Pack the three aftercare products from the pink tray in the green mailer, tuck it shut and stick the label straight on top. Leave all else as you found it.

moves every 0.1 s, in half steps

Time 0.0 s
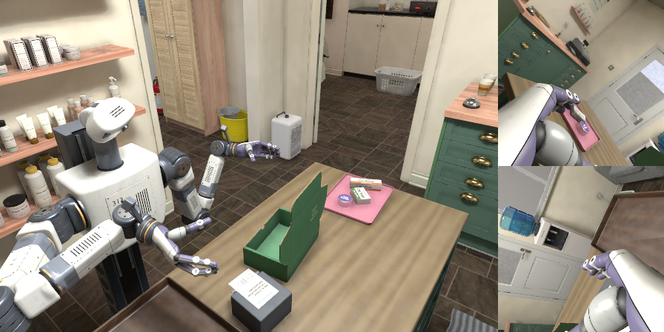C530 R472644405598498518517536408096t515488623i521606624m504606625r487607622l472604602e370649359 L510668558554500416416508447096t515512623i521394624m504394625r487393622l472396602e433740551

hold
R500498500 L500498500
R500492500e500492500 L500492500e500492500
R500482500e500482500 L500482500e500482500
R500474500e500474500 L500474500e500472498
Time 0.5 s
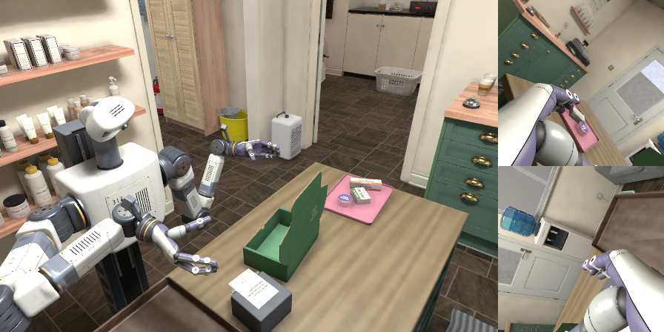C530 R472642405598498518517536408096t515488623i521606624m504606625r487607622l472604602e370647359 L510666558554500416416508447096t515512623i521394624m504394625r487393622l472396602e433739551

R500466500e500466500 L500466500e500466498
R500460500e500460500 L500460500e500460500
R500450500e500454500 L500450500e503456506
R500446500e500450500 L500446500e504452510
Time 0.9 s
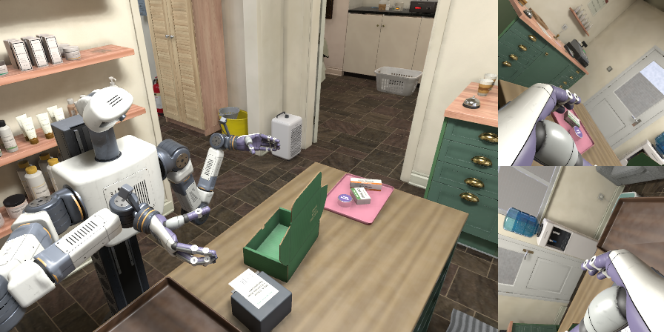C530 R472633405598498518517536408096t515488623i521606624m504606625r487607622l472604602e370639359 L510658558554500416416508447096t515512623i521394624m504394625r487393622l472396602e433731552

R500448500e500452500 L500450500e503454506
R500456500e500456500 L500456500e500456500
R500456500e500456500 L500454500e500456500
R500454500e500454500 L500454500e500454500
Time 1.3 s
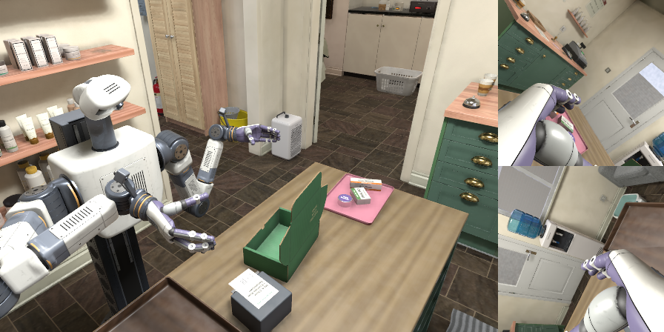C530 R472624405598498518517536408096t515488623i521606624m504606625r487607622l472604602e370630359 L510648558554500416416508447096t515512623i521394624m504394625r487393622l472396602e434721553

R500454500e500454500 L500454500e500454500
R500458500e500456500 L500458500e500456498
R500456500e500456500 L500456500e500456500
R500456500e500456500 L500456500e500456498
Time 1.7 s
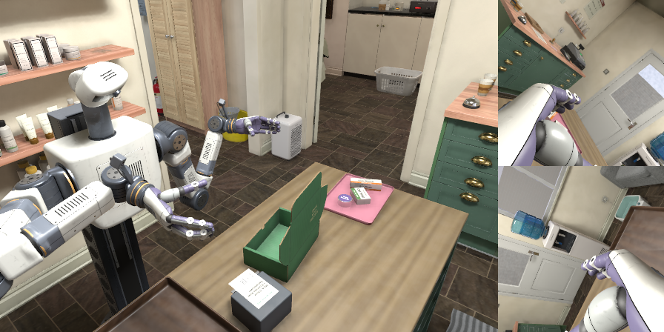C530 R472614405598498518517536408096t515488623i521606624m504606625r487607622l472604602e370620359 L510639558554500416416508447096t515512623i521394624m504394625r487393622l472396602e434712553

R500454500e500454500 L500454500e500454500
R500458500e500456500 L500456500e500456498
R500454500e500454500 L500454500e500456500
R500456500e500456500 L500456500e500456498
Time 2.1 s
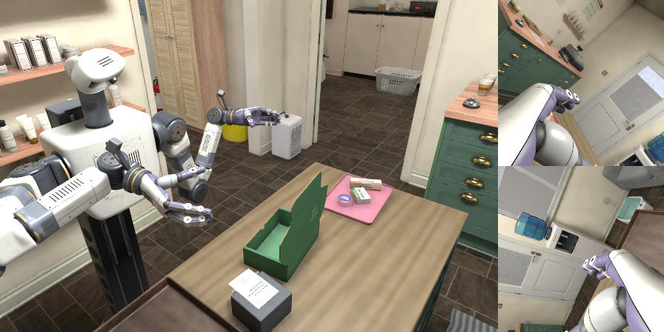C530 R472605405598498518517536408096t515488623i521606624m504606625r487607622l472604602e370611359 L510630558554500416416508447096t515512623i521394624m504394625r487393622l472396602e434703553

R500454500e500454500 L500454500e500454500
R500458500e500456500 L500458500e498456498
R500456500e500456500 L500456500e500456500
R500454500e500456500 L500456500e500456500
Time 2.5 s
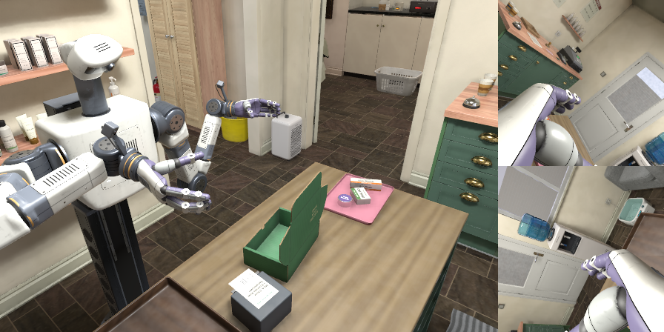C530 R472596405598498518517536408096t515488623i521606624m504606625r487607622l472604602e370602359 L510620558553500416416508447096t515512623i521394624m504394625r487393622l472396602e434694553

R500456500e500456500 L500456500e500456498
R500454500e500454500 L500454500e500454500
R500456500e500454500 L500454500e500454500
R500454500e500454500 L500456500e500456500
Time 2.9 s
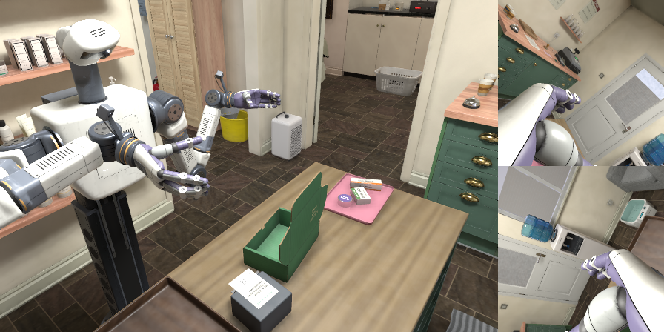C530 R472587405598498518517536408096t515488623i521606624m504606625r487607622l472604602e370593359 L510611558554500416416508447096t515512623i521394624m504394625r487393622l472396602e434684553

R500458500e500456500 L500458500e498458498
R500456500e500458500 L500456500e500456500
R500456500e500458500 L500456500e500456500
R500456500e500456500 L500456500e500456500
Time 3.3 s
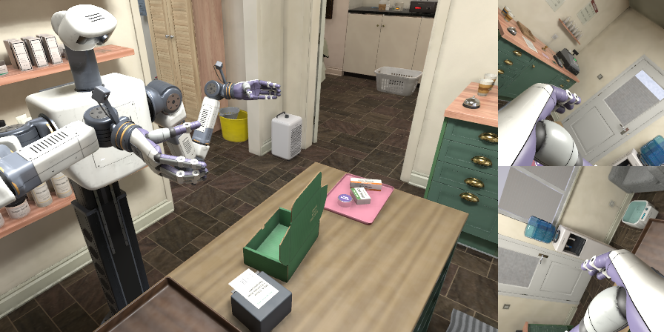C530 R472578405598498518517536408096t515488623i521606624m504606625r487607622l472604602e370584359 L510602558554500416416508447096t515512623i521394624m504394625r487393622l472396602e434675553

R500460500e500456500 L500458500e499458496
R500462500e500458500 L500462500e497458492
R500470500e500464500 L500470500e492462487
R500480500e500476500 L500480500e495472491
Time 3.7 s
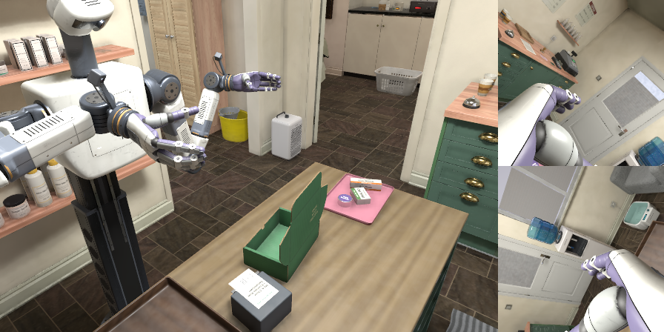C530 R472570405598498518517536408096t515488623i521606624m504606625r487607622l472604602e370575359 L510595558554500416416508447096t515512623i521394624m504394625r487393622l472396602e433667551

R500488500 L500488500e497486496
hold
hold
hold
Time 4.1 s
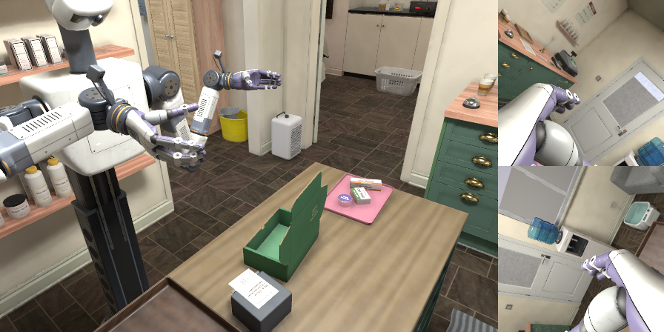C530 R472569405598498518517536408096t515488623i521606624m504606625r487607622l472604602e370574359 L510593558554500416416508447096t515512623i521394624m504394625r487393622l472396602e433665551

B500502500
B500509500
B500519500
B500530500
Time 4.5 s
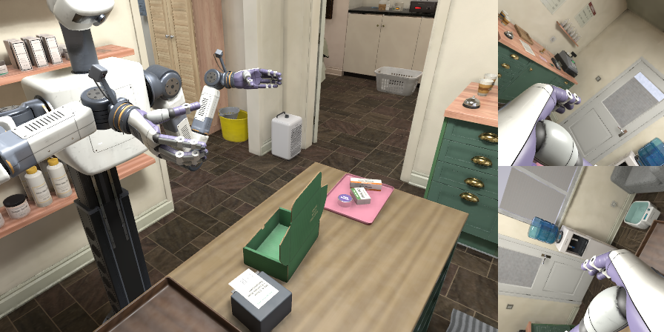C530 R473569407598498518517537409096t515488623i521606624m504606625r487607622l472604602e372574362 L512593560554500416416508447096t515512623i521394624m504394625r487393622l472396602e435665554

B500540500
B500548500
B500555499
B500560499
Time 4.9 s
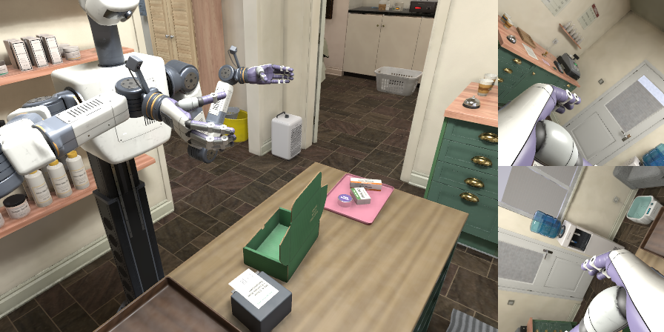C530 R487569424598498518517536408096t515488623i521606624m504606625r487607622l472604602e385574378 L526593577554500416416508447096t515512623i521394624m504394625r487393622l472396602e448665570

B500564500
B501565500
B501565499
B499563499
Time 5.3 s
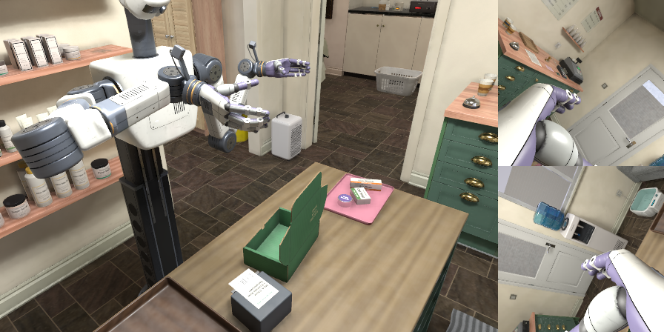C530 R506569446598498518517536408096t515488623i521606624m504606625r487607622l472604602e404574400 L545593599553500415416508447096t515512623i521394624m504394625r487393622l472396602e467665592

B499560500
B501555500
L497498496 B501548500
B499540500
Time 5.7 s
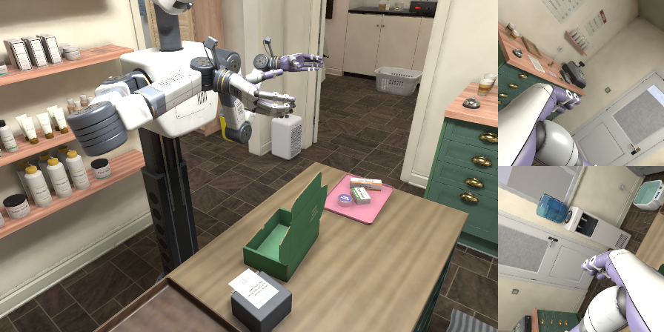C530 R522568465598498517517536408096t515488623i521606624m504606625r487607622l472604602e419574419 L560593618553500415416508447096t515512623i521394624m504394625r487393622l472396602e483665610

B499532500
R491498497 B501522500
B501510500
hold
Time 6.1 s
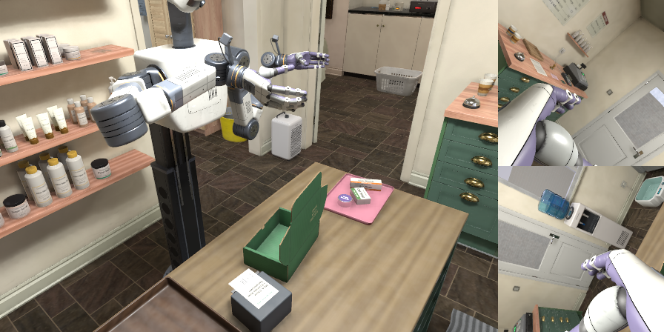C530 R528568473598498517517536408096t515488623i521606624m504606625r487607622l472604602e426574427 L567594626553500415416508447096t515512623i521394624m504394625r487393622l472396602e489665618

hold
hold
hold
hold
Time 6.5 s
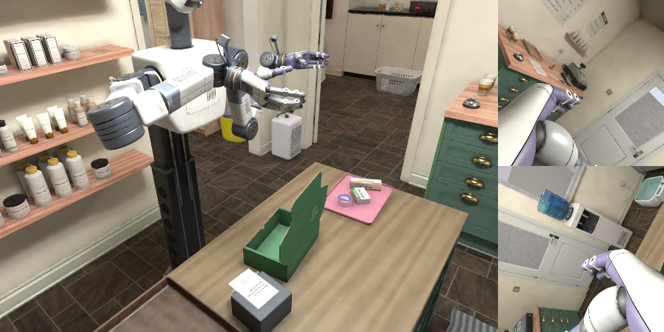C530 R527568472598498517517536408096t515488623i521606624m504606625r487607622l472604602e425574426 L566593625553500415416508447096t515512623i521394624m504394625r487393622l472396602e489665618

hold
hold
hold
hold
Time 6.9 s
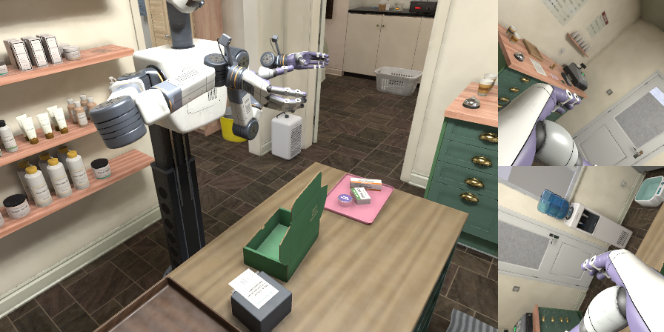C530 R527569472598498517517536408096t515488623i521606624m504606625r487607622l472604602e426574427 L566593625553500415416508447096t515512623i521394624m504394625r487393622l472396602e489665618

hold
hold
E490501
E465504
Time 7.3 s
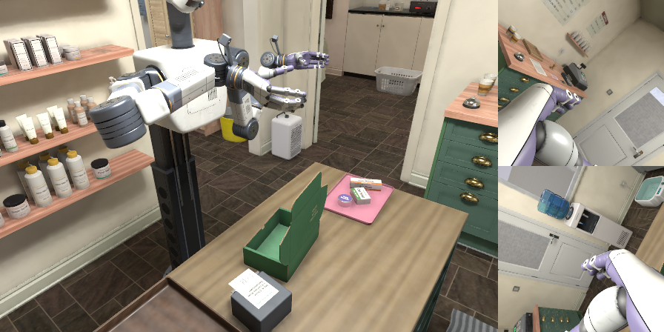C530 R528569472598498517517536408096t515488623i521606624m504606625r487607622l472604602e426574427 L566593625553500415416508447096t515512623i521394624m504394625r487393622l472396602e489665618

E433508
E408511
E400511
E414510
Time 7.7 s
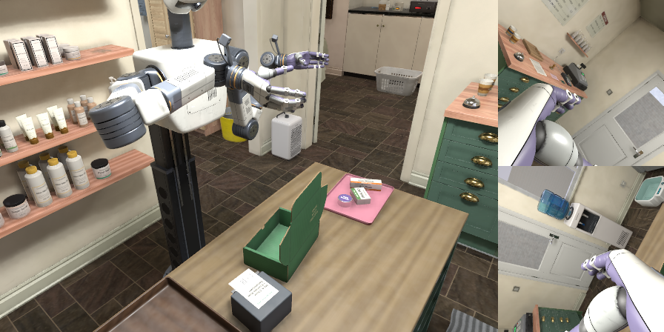C530 R527569472598498517517536408096t515488623i521606624m504606625r487607622l472604602e426574427 L566593625553500415416508447096t515512623i521394624m504394625r487393622l472396602e489665618

E445506
hold
hold
hold
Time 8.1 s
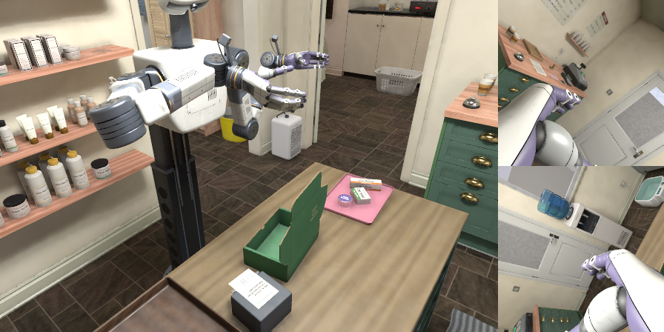C530 R527569472598498517517536408096t515488623i521606624m504606625r487607622l472604602e426574427 L566593625553500415416508447096t515512623i521394624m504394625r487393622l472396602e489665618

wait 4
Lr500502500
Li501500500m501500500r500520501l501508504
Li502500500m502500500r501552487l503537506
Lr502563458l507561486
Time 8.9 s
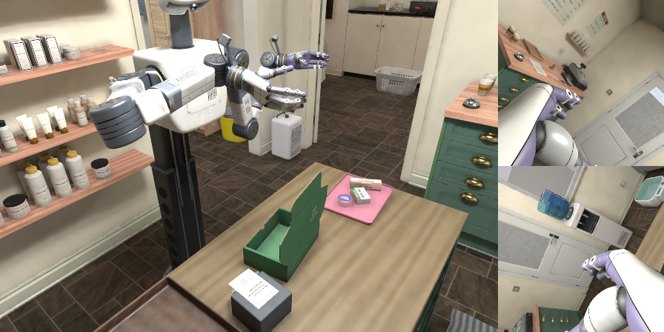C530 R528569472598498517517536408096t515488623i521606624m504606625r487607622l472604602e426574427 L566593625553500415416508447096t515512623i522395624m505394625r488416622l473407607e489665618

Li502500500r502544447l507556457
Lr502516459l505528452
Lr501502485l501504470
Lr500500498l500499493
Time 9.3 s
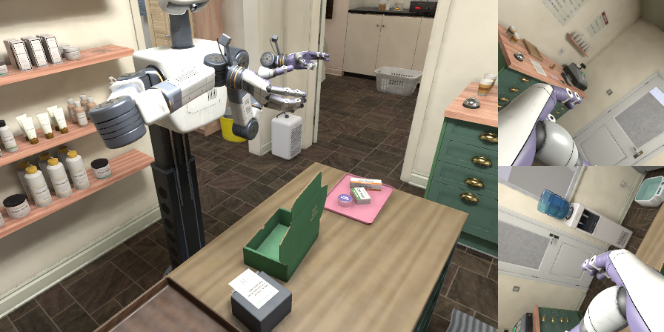C530 R527569472598498517517536408096t515488623i521606624m504606625r487607622l472604602e426574427 L566593625553500415416508447096t515512623i524395624m506394625r490460569l479461562e489665618

Lr500500498l500500498
Rr500499500 Lr500500498l500500498
Ri501500500m501500500r500480501l501492504 Lr500500498l500500498
Ri502500500m502500500r501448487l503463506 Lr500500498
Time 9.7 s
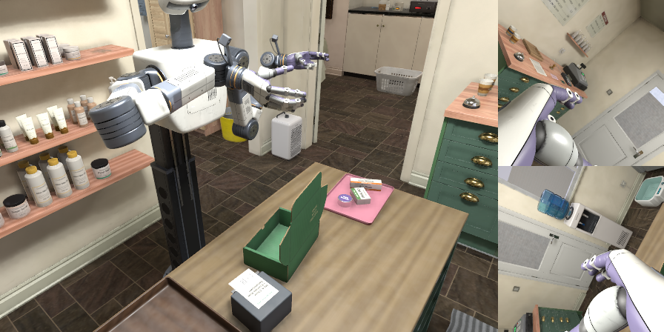C530 R527569472598498517517536408096t515488623i522605624m504606625r487595623l472600605e426574427 L566593625553500415416508447096t515512623i524395624m506394625r490460568l479461560e489665618

Rr502437457l507439486
Ri502500500r502456447l506444457
Rr502484459l505472452
Rr501498486l501496470
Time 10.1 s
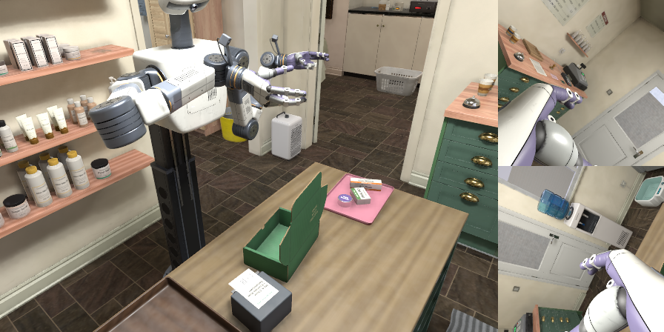C530 R527569472598498517517536408096t515488623i524605624m506606625r490540570l479538565e426574427 L566593625553500415416508447096t515512623i524395624m506394625r490460566l479461560e489665618

Rr500500498l500501493
R498504494504500502500t500505501i500493501m500494500r500500497l500500497 L503500495498502501500t500495501i500507501m500505500
R492522465525498508500t500512501i500485501m500488500l500500498 L524496472498512510500
R485540435547496516500t500512501i500486501m500488500 L543490446497524518500t500495501m500505500
